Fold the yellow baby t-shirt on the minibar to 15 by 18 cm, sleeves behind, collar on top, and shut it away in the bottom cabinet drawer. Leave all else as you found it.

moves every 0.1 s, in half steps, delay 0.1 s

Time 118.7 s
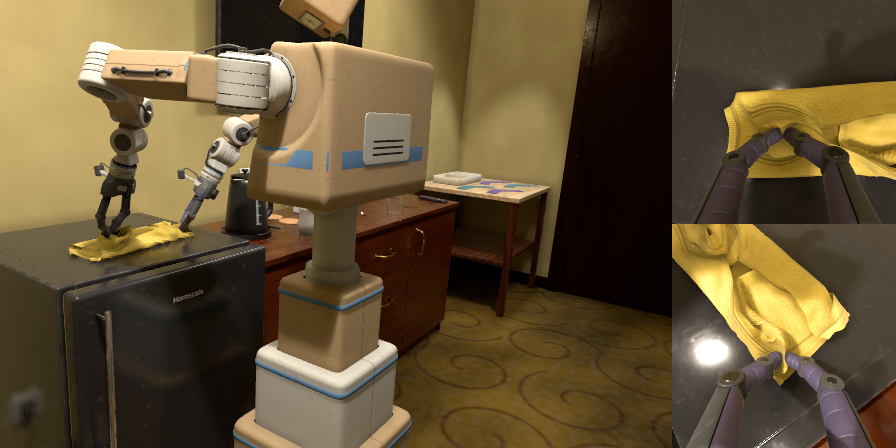C513 R391588609454587483465500594000t500491647i500506648e471500635 L357582566472595513543500590000t500508647i500491648e385490510

R510492497500498497500 L531478486498500496500t500481490i500527485
R510494497501498498500 L533478488497500495500t500482491i500525487
R510494497501496498500 L534480486497500495500
R510494497 L535482485497500495500
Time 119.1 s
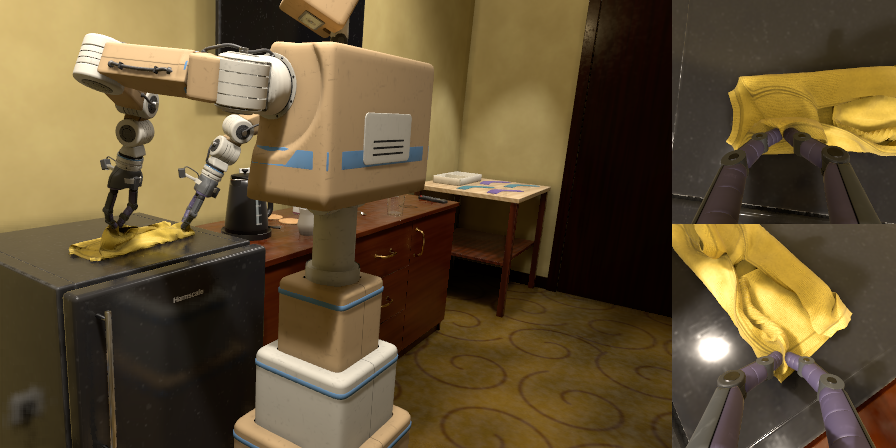C513 R392588609456588483464500593000t500491647i500506648e471499635 L364578564474596512543500590000t500508647i500491648e384487507

R510494497501496498500 L536482483497500495500e501484496
R511494496501496498500 L538484484497500495500
R511494496500496500500 L536486483497500495500
R510494497498496499500 L536488483498500493500
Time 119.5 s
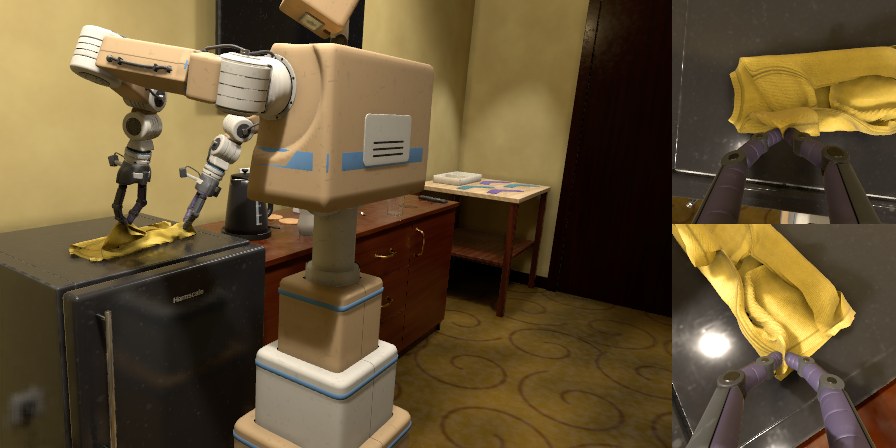C513 R393587608458589482461500592000t500491647i500506648e471498635 L371575560478597510543500590000t500508647i500491648e384484505

R511496496500496497500 L536492483498500493500
R512498494501496498500 L538496484
R514498496501496498500 L538500484497500498500
R515498497501496498500 L535504485498500496500
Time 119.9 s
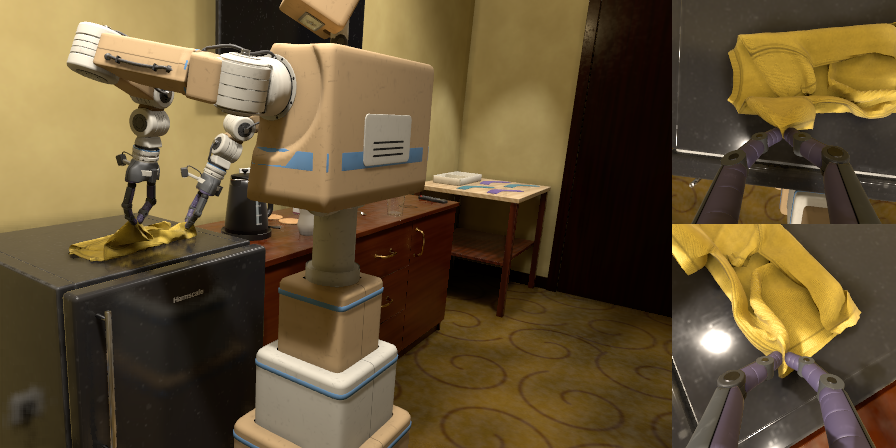C513 R395587607459589481458500591000t500491647i500506648e471497636 L378574557481598509543500590000t500508647i500491648e383483503

R514498496 L535508485498500496500
R511498496500498500500 L530508488
R510498497500498500500 L523506490497500498500
R507498498 L514502496
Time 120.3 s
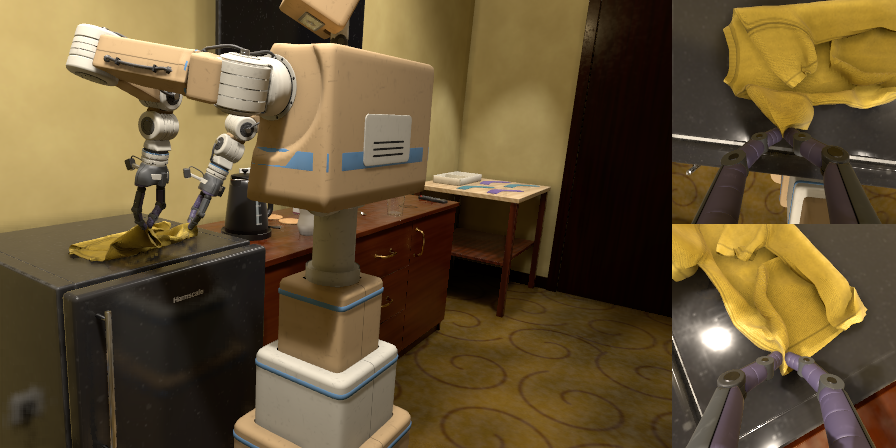C513 R397587606460590480456500590000t500491647i500506648e472497637 L385575554483598508543500590000t500508647i500491648e383484503

hold
hold
hold
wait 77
R506498499 L513504493
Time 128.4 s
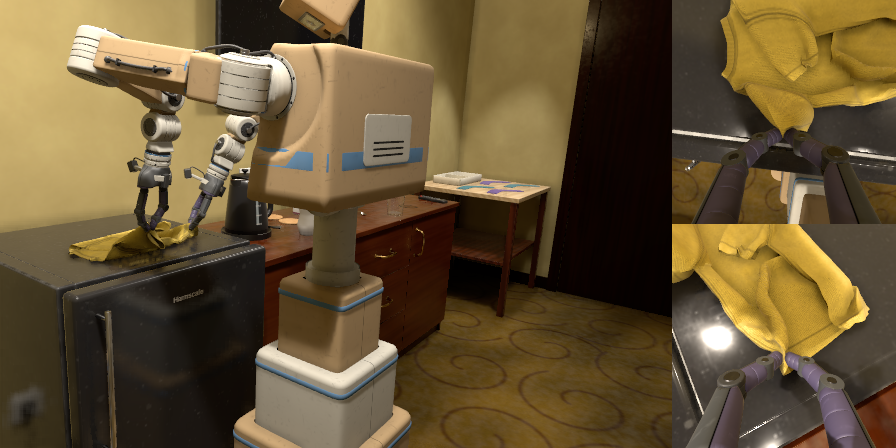C513 R398587606460590480456500590000t500491647i500506648e472497637 L386576553484599507543500590000t500507647i500491648e383484503

L523512487500500497500
R508498499 L531518484498500496500
R508498499500498500500 L535522482499500494500
R507498501 L530520485498500493500
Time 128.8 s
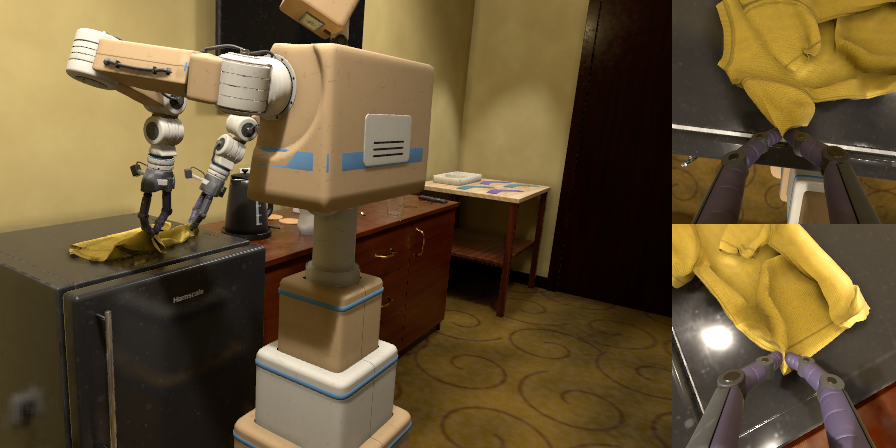C513 R398587606460590480456500590000t500491647i500506648e472497637 L390579551486599507543500590000t500507647i500491648e383486503

R506498499 L519512489497500495500
R506498499501500498500 L509504495498500496500
L500496500
L485486509498500499500
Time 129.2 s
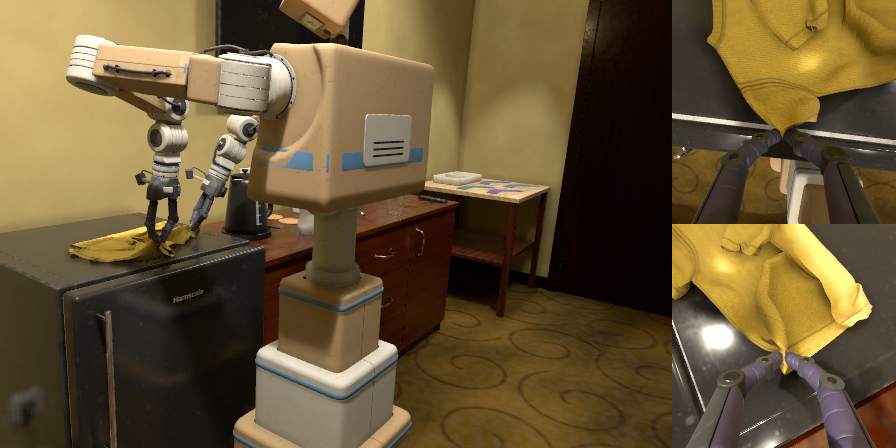C513 R399587606461590480455500589000t500491647i500506648e472497637 L394582549490599505543500590000t500507647i500491648e382489502

R502496501 L473480514
L468480518
R502496501 L464484520
R500496500 L467488519502500501500
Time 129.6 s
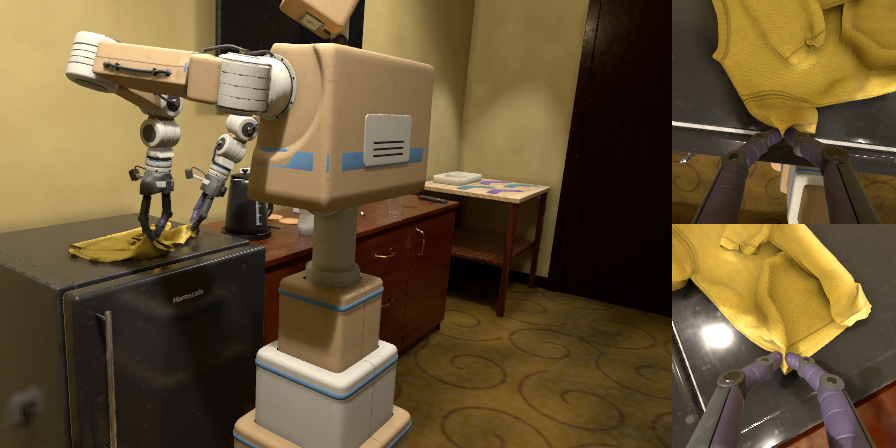C513 R399587606461590480455500589000t500491647i500506648e472496637 L389580551491599505543500590000t500507647i500491648e383487502

R499496502499502502500 L469494516
R499496502499504502500 L470496515502498504500
R498496503499504502500 L472496516
R495494503 L471496518502500504500
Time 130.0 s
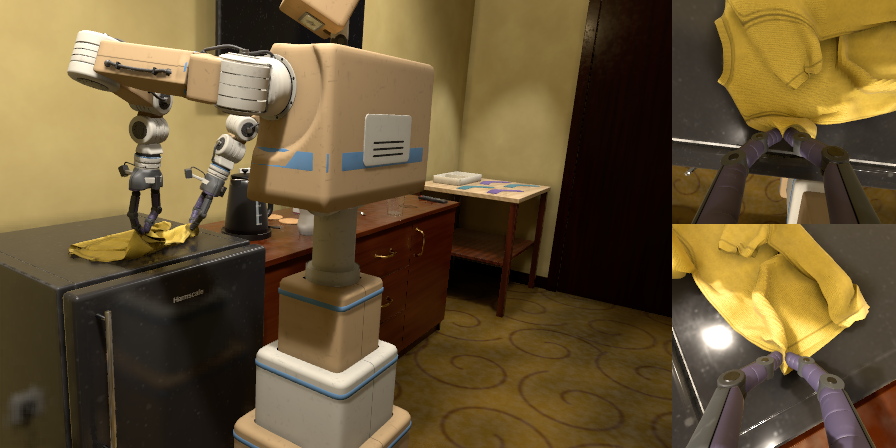C513 R398587606461590480456500590000t500491647i500506648e472497637 L381578555490599505543500590000t500507647i500491648e383487504

R495496503500502503500 L469498516502500504500
R496496502500504503500 L470500515502500504500
R496498502499504502500 L472500513502500504500
R493498502499504502500 L473504514503500505500
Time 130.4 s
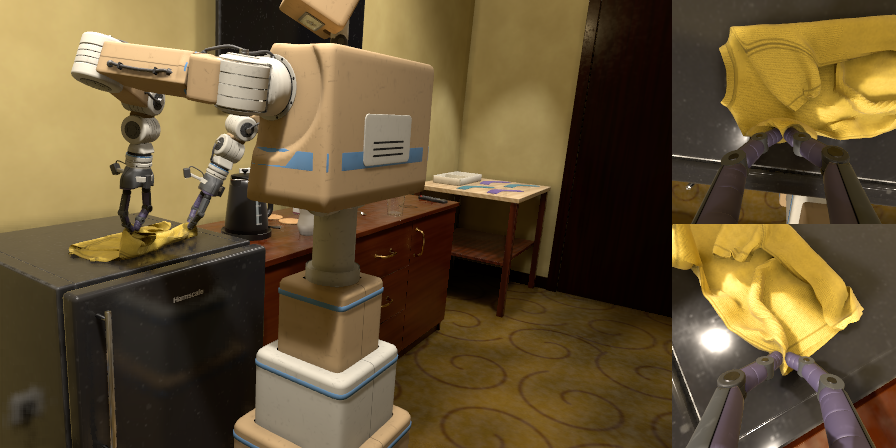C513 R396587607459589481458500591000t500491647i500506648e472497637 L374579559488599506543500590000t500507647i500491648e384487506

R492500504500504503500 L473510514
R493502505499504504500 L473512514502500504500
R493502505498504503500 L473514512501500506500
R492504507498506503500 L474514513502500507500
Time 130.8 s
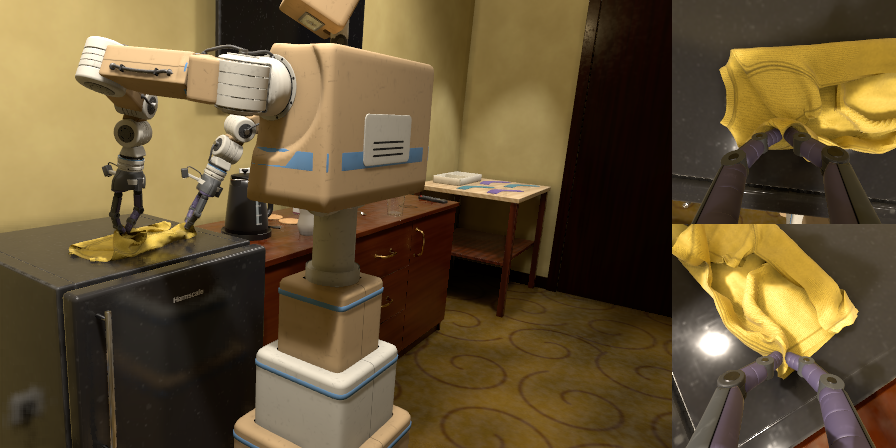C513 R394587608457588482461500592000t500491647i500506648e471498636 L367581562486599507543500590000t500507647i500491648e385489509

R493506505499506504500 L478514511503500505500
R495506503499504504500 L483514509503500505500
R498504503499502504500 L488510506
hold
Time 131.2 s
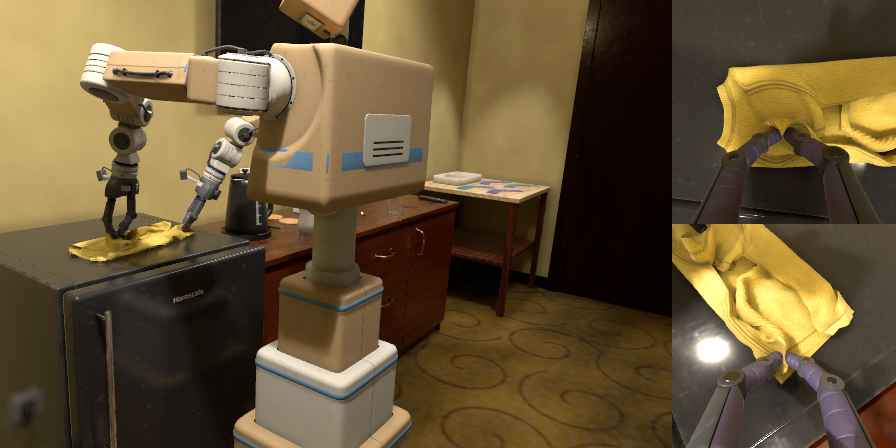C513 R392589609454587482464500593000t500491647i500506648e471501636 L362585565482598509543500590000t500507647i500491648e385492511

L500498500
R503496500
hold
hold
hold
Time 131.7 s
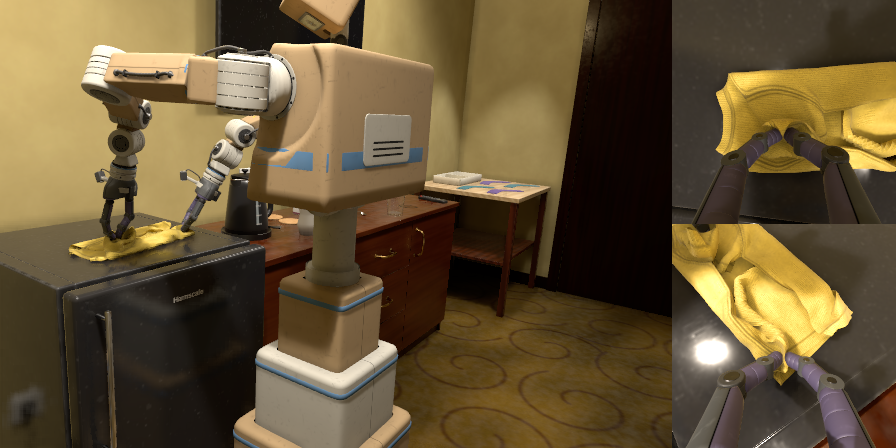C513 R392589609453587482464500593000t500491647i500506648e472501636 L361586565481598509543500590000t500507647i500491648e385492512

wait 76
R500500500500502500500 L503502500
R499504502 L503506500
R498506503 L502508501
R498504503 L502508501
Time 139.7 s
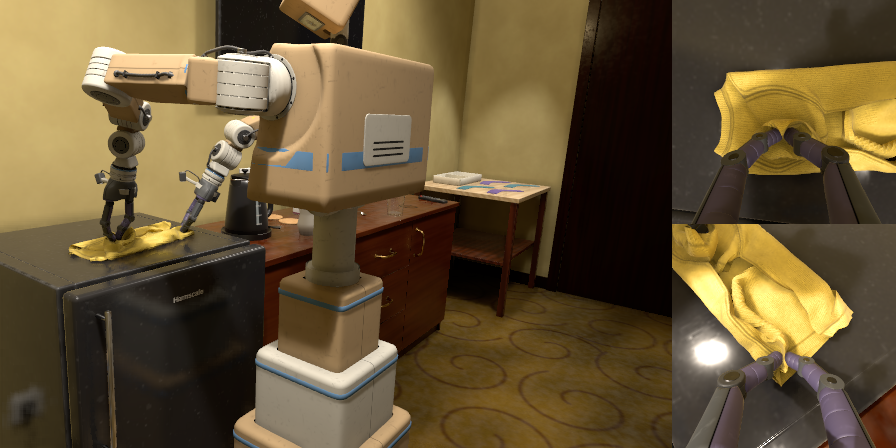C513 R391590610453587482465500594000t500491647i500506648e471502635 L361587565481598509543500590000t500507647i500491648e386493512

R500502500
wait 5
Lt500483491
Rt500526484i500464475 Lt500487493i500519490
Rt500509493i500485490 Lt500499497i500505496
Rt500494498i500506498 Lt500509499i500493498
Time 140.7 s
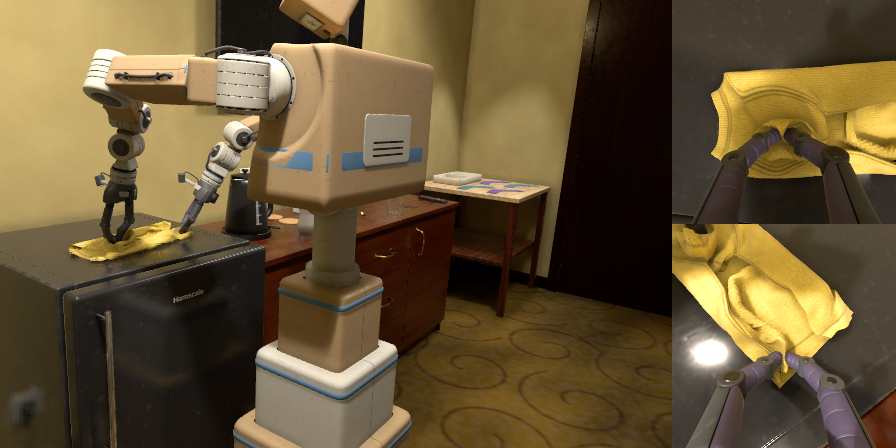C513 R390591610453587483465500594000t500491647i500506648e471503634 L360588565481598509543500590000t500508647i500491648e386494512

Rt500491499i500511499 Lt500512499i500490499
Rt500490500i500513500 Lt500511500i500488500
Rt500494501i500509501 Lt500505500i500494500
Rt500499500i500503500 Lt500501500i500498500
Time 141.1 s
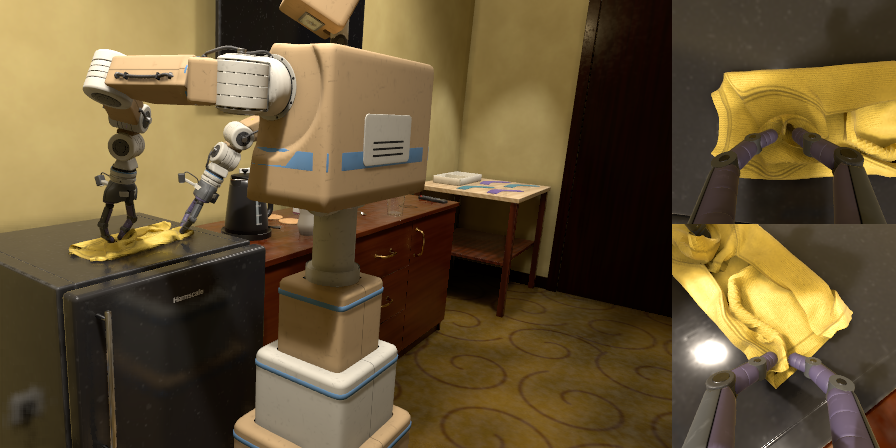C513 R390591610453587483465500594015t500483646i500515646e471503634 L360588565481598509543500590019t500519646i500483646e386494512

hold
Rt500501500i500499500 Lt500496499i500507498
Lt500491497i500513495
Lt500489496i500516494
Lt500503501i500494502
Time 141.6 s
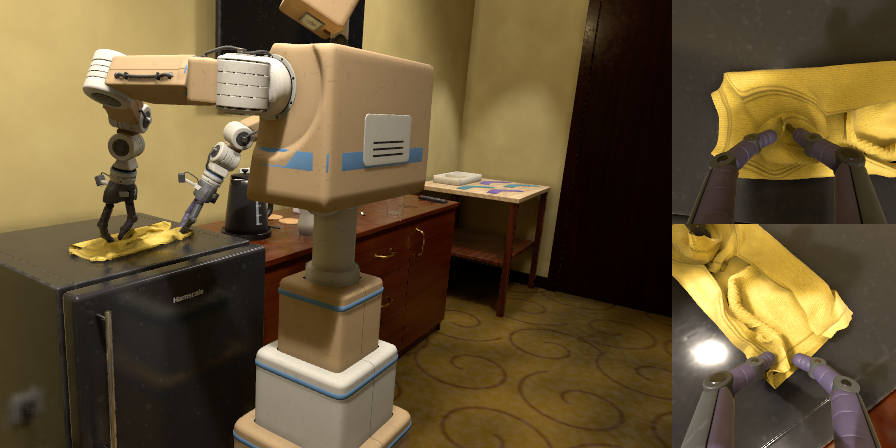C513 R390591610453587483465500594019t500482646i500517646e471503634 L360588565481598509543500590012t500516645i500487644e386494512

hold
hold
Lt500503501
hold
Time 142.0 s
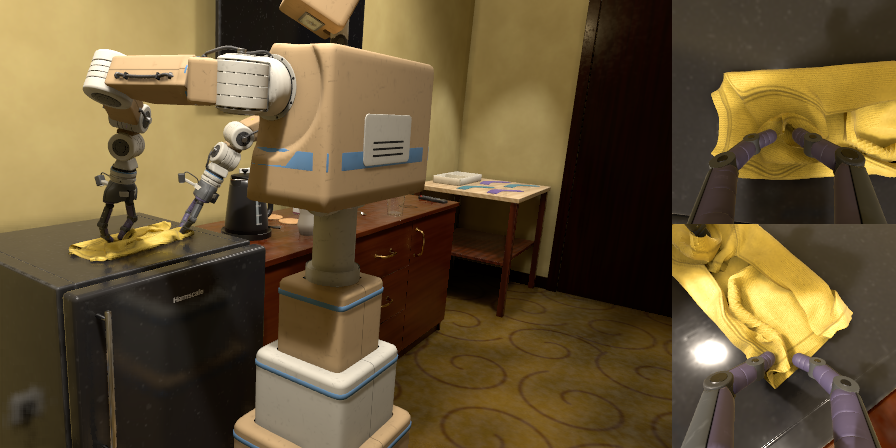C513 R390591610453587483465500594018t500482646i500517646e471503634 L360588565481598509543500590018t500518645i500483646e386494512

hold
R504486501500502500500t500495500i500505500 L503486500500502503500t500506500i500495500
R503472502500506500500t500493500i500507500 L503474500502502504500i500494500
R506460505500508500500 L502462501501500506500
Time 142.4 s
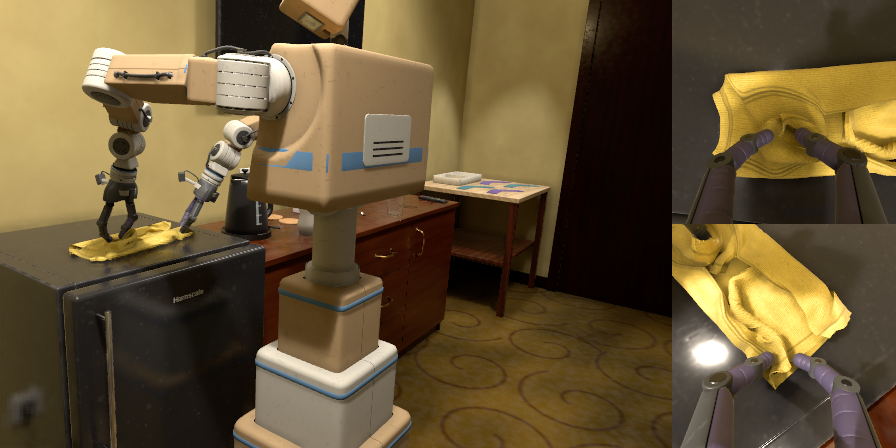C513 R390590610453587483466500594023t500480646i500519646e471502635 L360586566480598510543500590026t500522646i500479646e386493512

R508452506500510500500 L502456501502500507500
R511454509499512502500 L502458504504500508500
R514460508500512503500i500501500 L503464502504500508500e501478498
R518462512502512501500 L507468508504500508500e505478509
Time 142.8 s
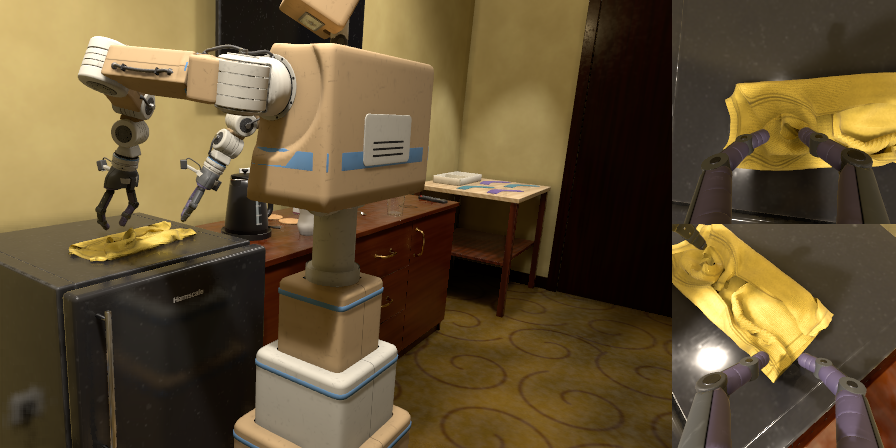C513 R391581612451586487474500596032t500475646i500524646e473496638 L360578566475596512543500590032t500525646i500476646e385488510

R523462513500512500500 L510466513504498508500e505484509
R528464517499512502500 L516468518504498508500e508488516
R532466521499512502500 L521470522503500510500
R537470521500512500500 L524474527504500511500
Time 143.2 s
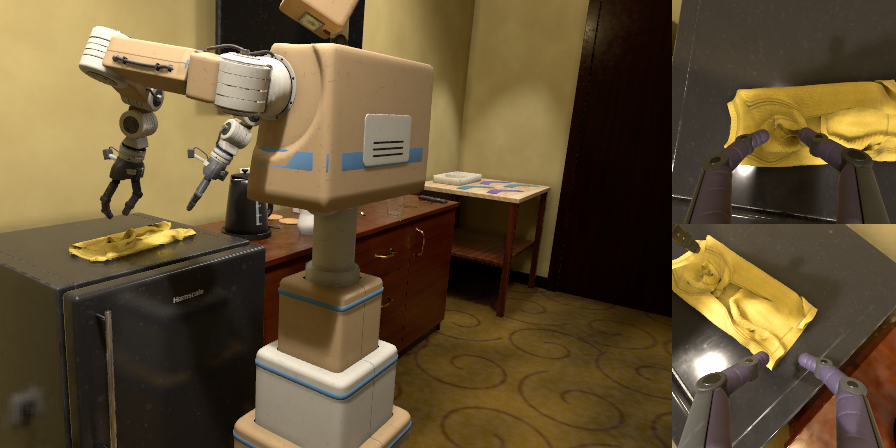C513 R396574615449586491482500598033t500475646i500524646e476491643 L362572569469594514543500591032t500525646i500476646e386484510

R538472523500512500500 L528476530504500508500
R543474526500512500500 L532476533504500508500
R548476530499514502500 L534480537505498509500
R552480531499514502500 L537484540505498509500
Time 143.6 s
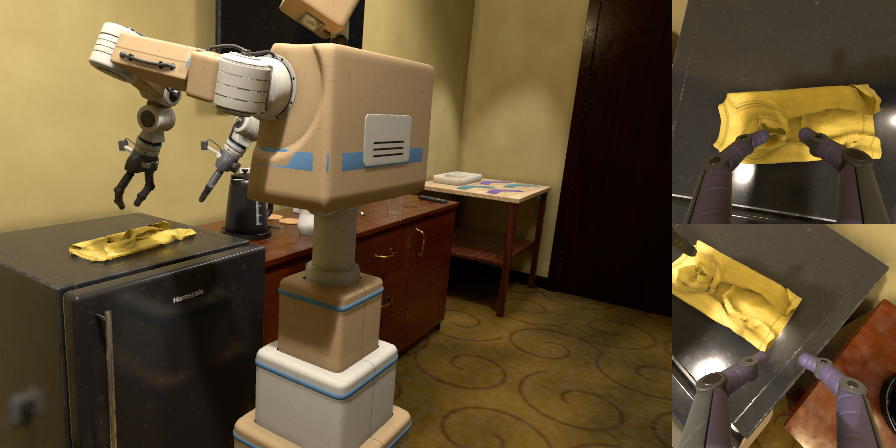C513 R404568621448585496492500600033t500475646i500524646e482486650 L367567577463591517542500591032t500525646i500476646e388481515

R553484530500512500500 L537488540504500508500
R544488525500510500500 L532492533502500507500
R533492519500506500500 L526496526502500507500
R518496509 L513496513
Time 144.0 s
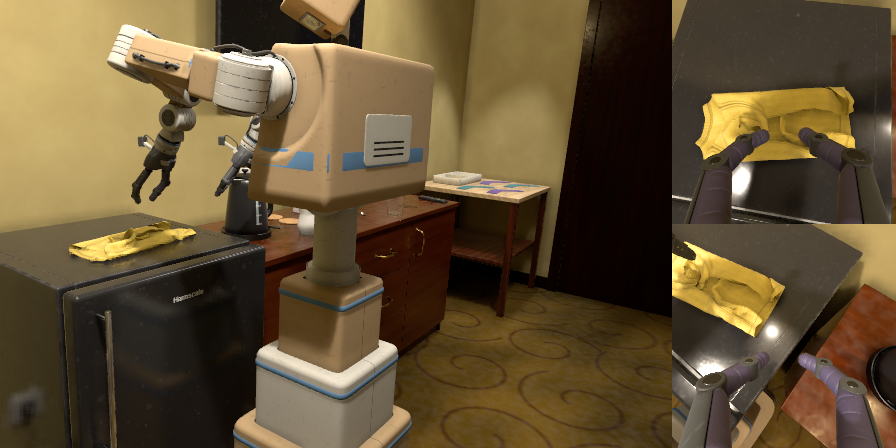C513 R414566627447585500500500600033t500475646i500524646e491484656 L374566585458589519542500591033t500525646i500476646e393481524

hold
hold
L501498496
R502498497500502500500
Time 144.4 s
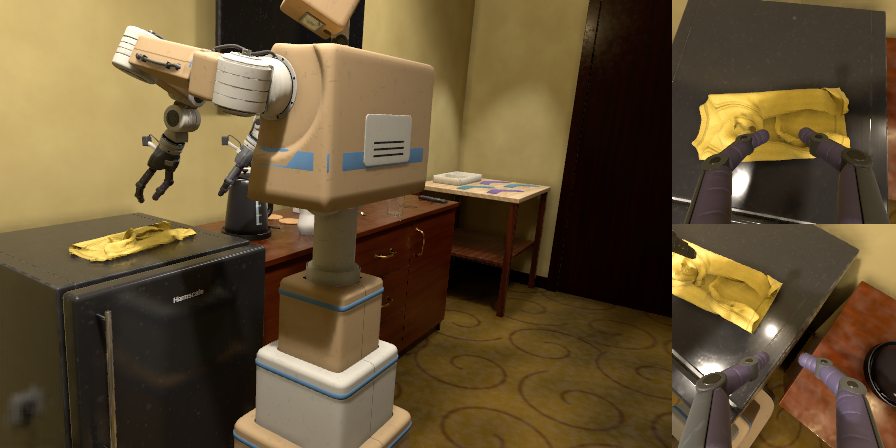C513 R415565628447585500500500600033t500475646i500524646e493484658 L375565586457588519542501591033t500525646i500476646e395481526

L502498497
hold
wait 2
R500496497 L501498496
R499496494
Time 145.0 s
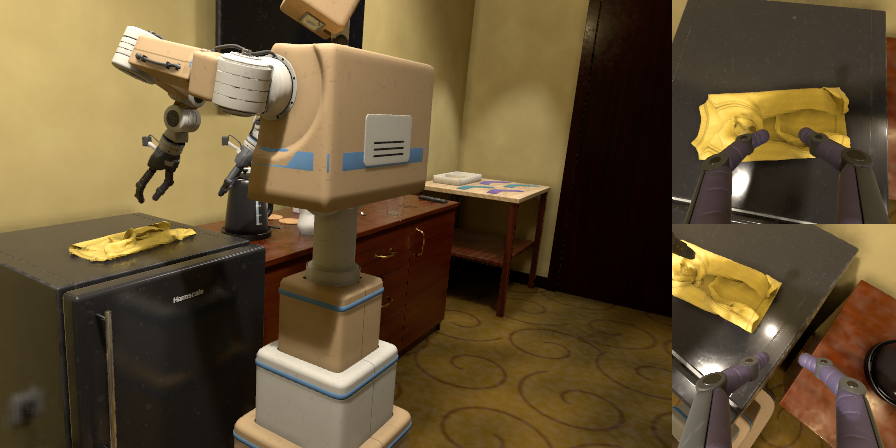C513 R415566628447585500501500600033t500475646i500524646e493484658 L375566586457588519542501591033t500525646i500476646e395481526

hold
L501496496
hold
hold
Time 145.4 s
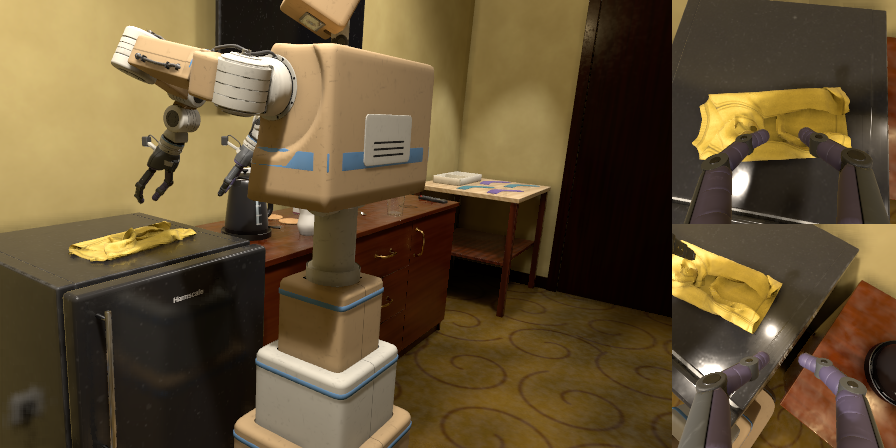C513 R415565627447585500501500600033t500475646i500524646e492484657 L375566586457588519542501591033t500525646i500476646e394481525

L501502486500500497500t500496500i500504500
L502506471
L502512458498500496500t500496500i500504500
L500516452497500495500t500496500i500504500
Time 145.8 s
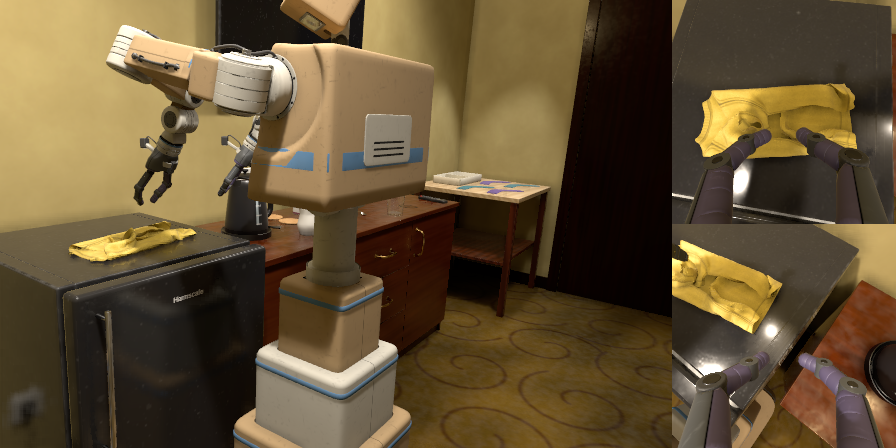C513 R415565628447585500501500600033t500475646i500524646e492484657 L375567582458589519542500591026t500521646i500479646e393481523

L497522452498500493500t500496500i500504500
L495522458498500493500t500501500i500501500
L493522461496500492500t500493498i500511497
L491524467496498492500t500498500i500502500
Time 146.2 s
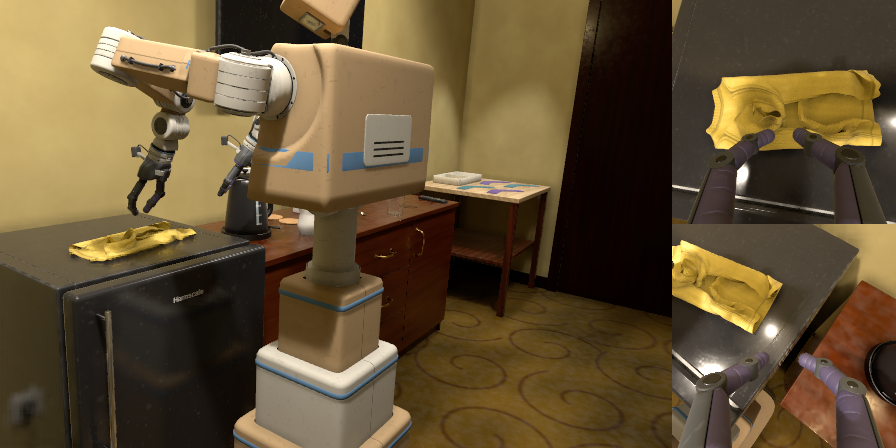C513 R415565627447585500501500600033t500475646i500524646e492484657 L374572573462591517542500591020t500519646i500482646e388483516

L490526471498498493500t500491497i500513495
L490526474498500493500t500502501i500498501
L487528477498500493500i500496502
L487528482497500495500
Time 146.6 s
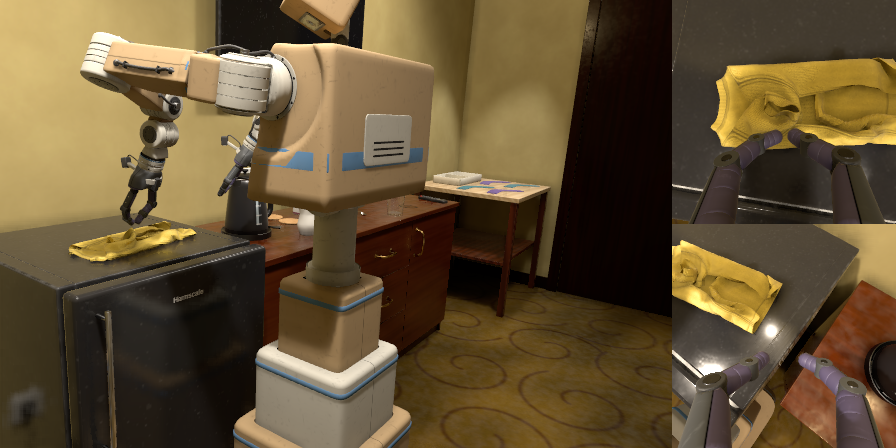C513 R415565627447585500501500600033t500475646i500524646e492484657 L372578567467593515541500591008t500514645i500489644e386487511

L483532489
L481536495
L476528501
L472516506
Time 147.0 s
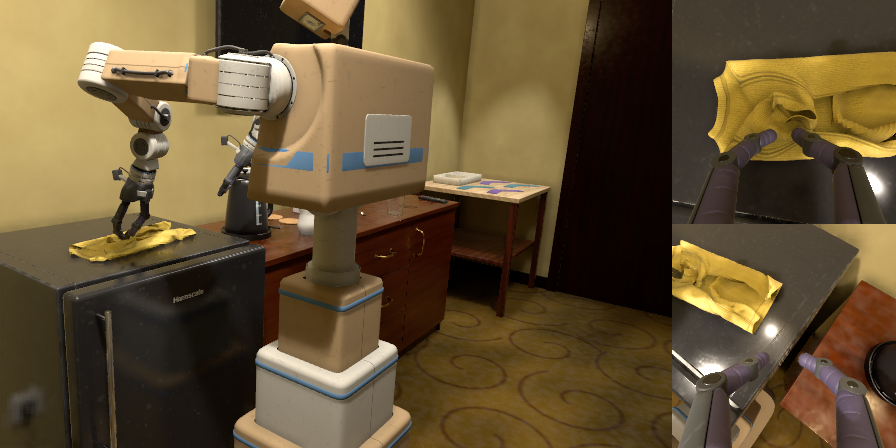C513 R415565627447585500501500600033t500475646i500524646e492484657 L367586565469594514541500591016t500516646i500484647e385491509

L466506511
L462504516
L461504517
L465504515
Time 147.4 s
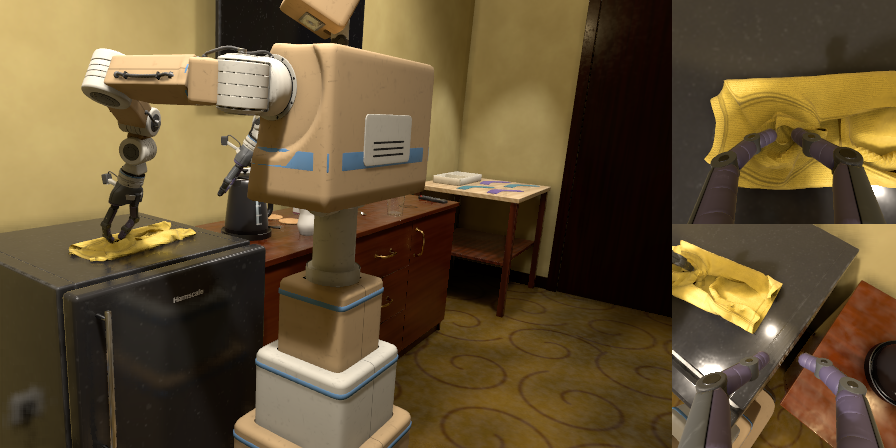C513 R415565627447585501501500600033t500475646i500524646e492484657 L359588568469594514541500591016t500516646i500484647e385494511

L473506509
L482508506503500500500
L492506501
hold
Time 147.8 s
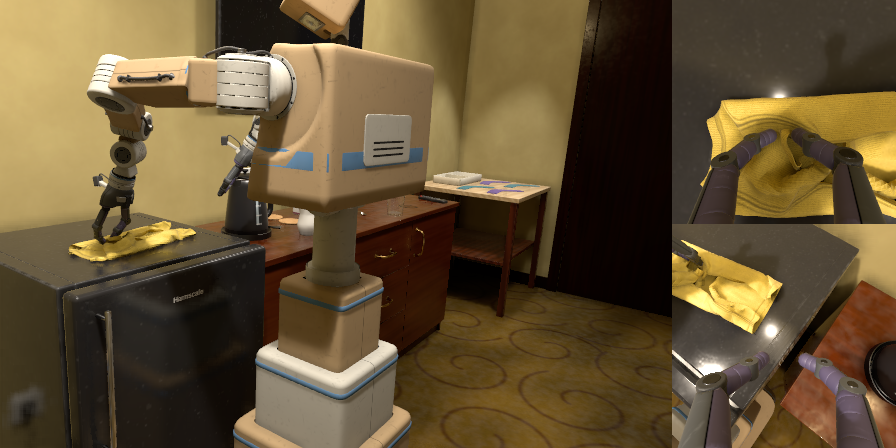C513 R415565627447585500501500600033t500475646i500524646e492484657 L354590570470594514541500591016t500516646i500484647e387496514

L501496498
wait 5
L504498498
hold
hold
hold
L503484500499500502500t500512500i500488500
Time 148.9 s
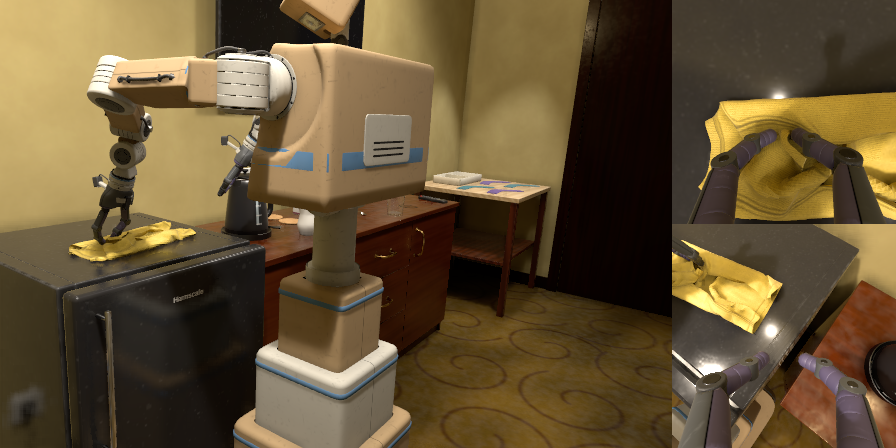C513 R415565627447585500501500600033t500475646i500524646e492484657 L353590570469594515541499591016t500516646i500484647e387497514

L504472501500500503500t500514500i500486500
L506458505502500504500
L508454506502500504500t500505500
L511456509501500506500
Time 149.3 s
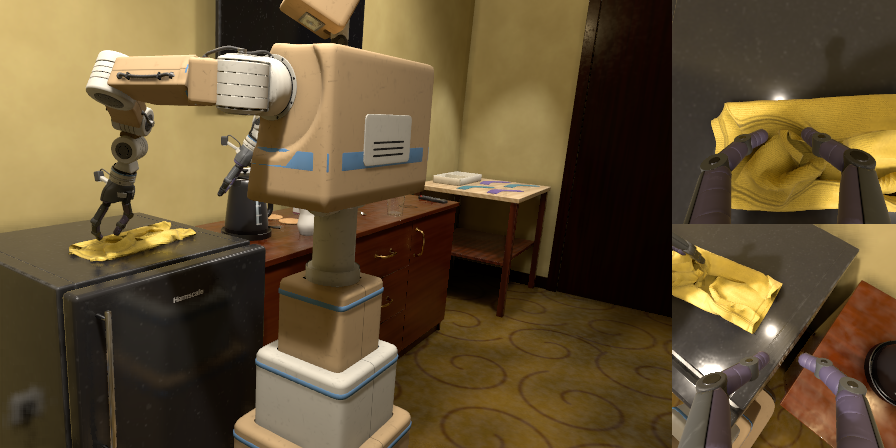C513 R415565627447585500501500600033t500475646i500524646e492484657 L354586571468593515541500591040t500529646i500472647e386494514

L515466510501500506500
L519472515502500504500
L521472519502500504500
L527474524502500504500
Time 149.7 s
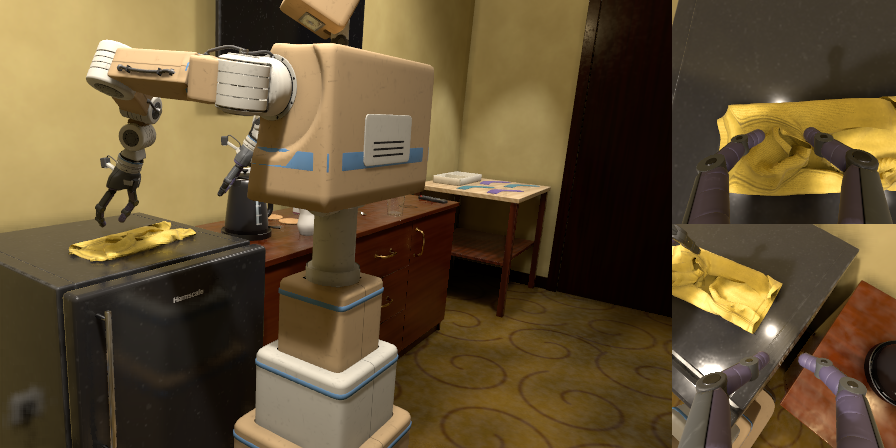C513 R415565627447585500501500600033t500475646i500524646e492484657 L356578574464592516541500591044t500531646i500470647e387489514

L533478526501500506500
L535482530502500507500
L539482534503500505500
L543486536502500504500
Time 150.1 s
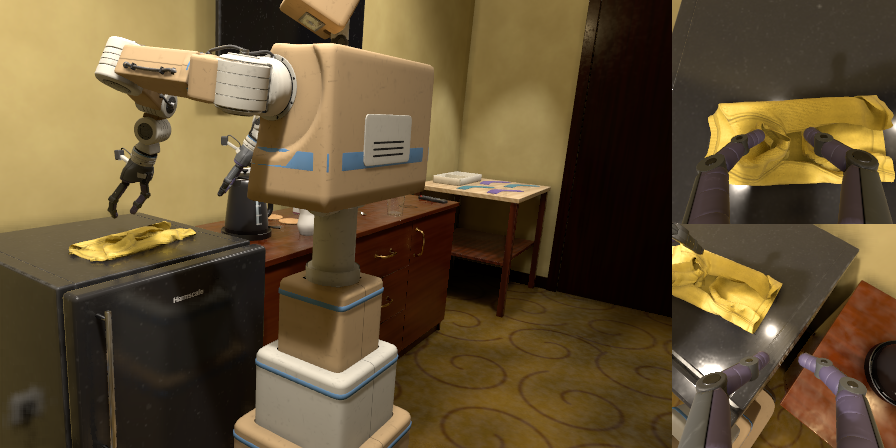C513 R415565627447585500501500600033t500475646i500524646e492484657 L362574580461590517542500591044t500531646i500470647e390487519

L544488538501500506500
L539492534502500504500
L530496524502500504500
L517498511
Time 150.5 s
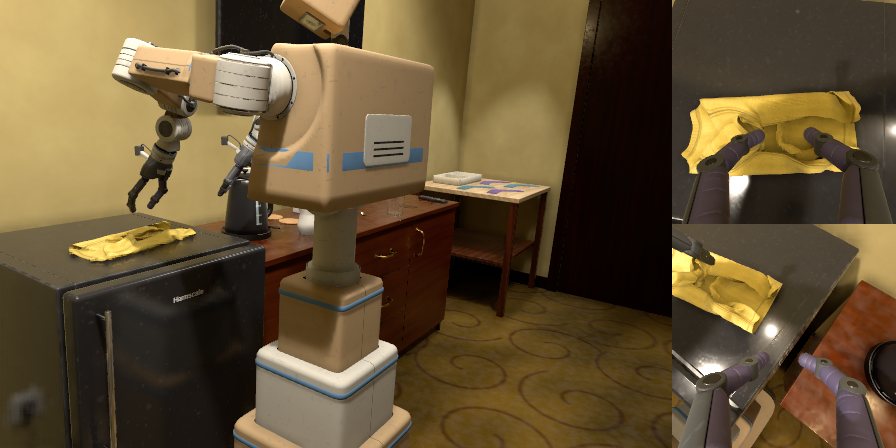C513 R415565628447585500501500600033t500475646i500524646e492484657 L371572588458589519542501591044t500531646i500470647e395487527

hold
hold
hold
hold
hold
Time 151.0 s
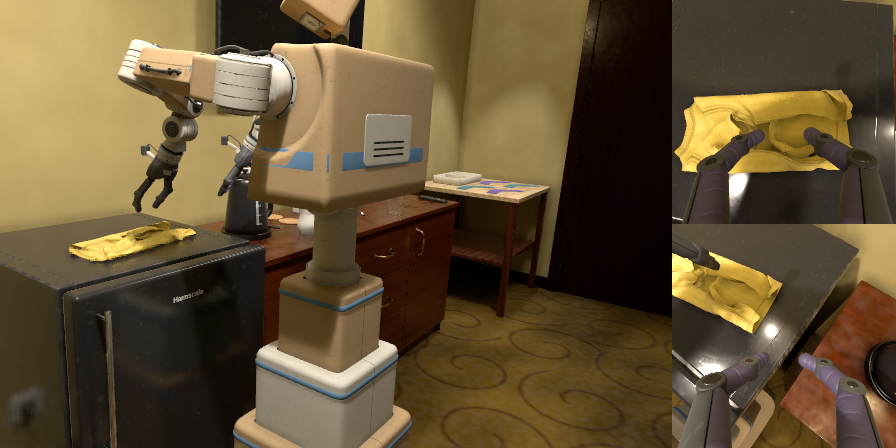C513 R415565627447585500501500600033t500475646i500524646e492484657 L373572590457588519541501591044t500531646i500470647e396487529

L501496498e498512499
Le493530492
L502498497e491542493
Le492542494
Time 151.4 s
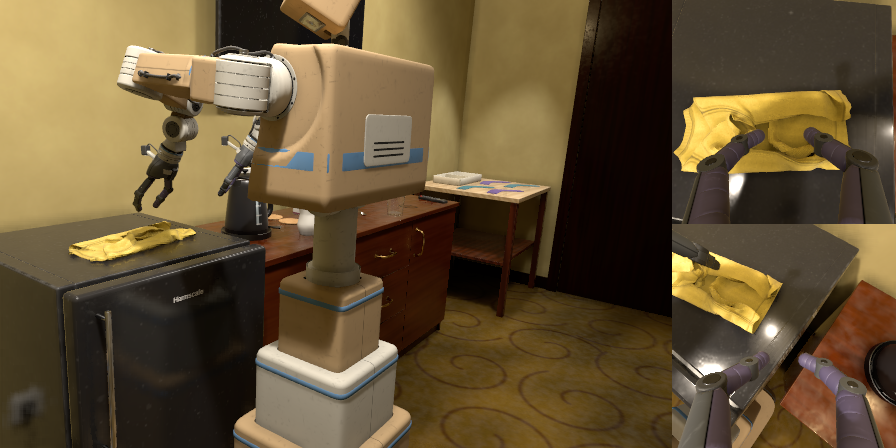C513 R415565628447585500501500600033t500475646i500524646e492484657 L373572590457588519542500591044t500531646i500470647e395490528

R501498498e497496498 Le497540498
L508502506
L512500517502500501500e518500522
L520510529e527492534
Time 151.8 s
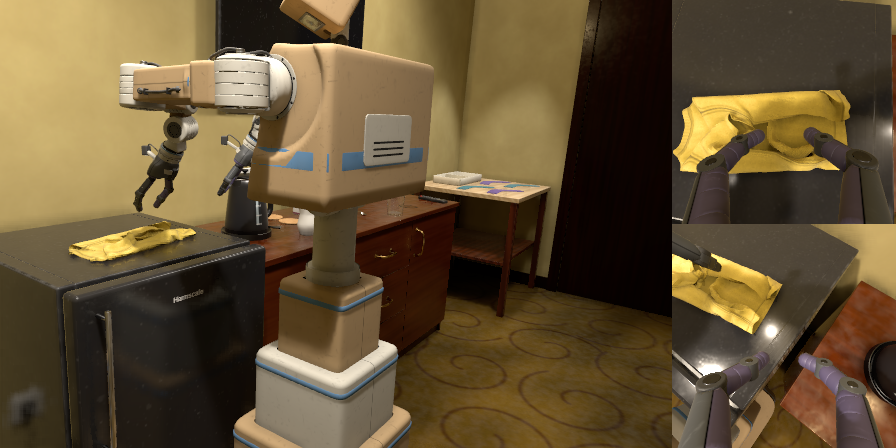C513 R415565628447585500501500600033t500475646i500524646e492482657 L373572591457588519541501591044t500531646i500470647e395497527

L524512537503500502500
L524516540502500504500
L521518537502500504500
L518524532
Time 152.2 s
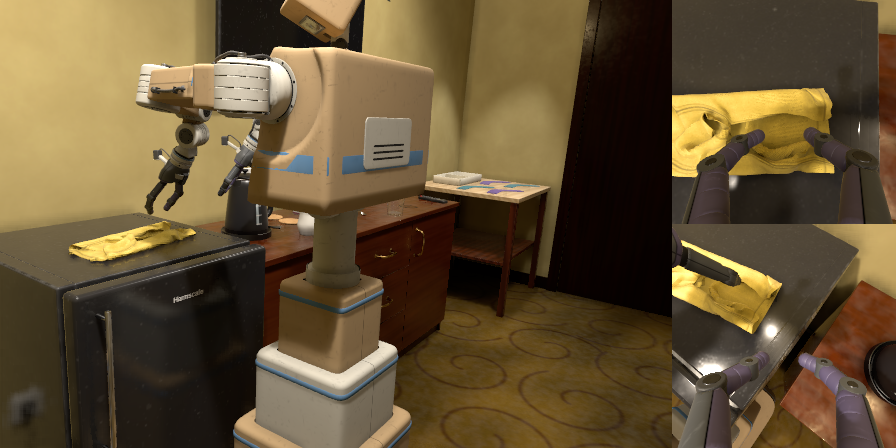C513 R415565628447585500501500600033t500475646i500524646e492483657 L378576600455587520542501591044t500531646i500470647e401497535

L516528528503500502500
L514528524
L511530519503500502500
L508532516
